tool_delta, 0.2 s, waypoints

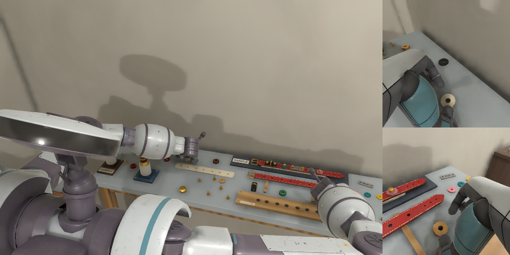R 505 1093 1001, -9 90 42, 98 0 22, 29, tips 24 24 133, 24 92 135, 9 54 92. L -94 1097 1324, 25 91 34, 80 0 -60, 25, tips 24 -26 133, 25 -89 135, 9 -54 93. Camera 1934, -4 57 82, 100 7 0

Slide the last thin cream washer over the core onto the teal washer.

R501500500501500499501t500500500i500500500m500500498 L502501515499500501494t500496500i501505500m500500499
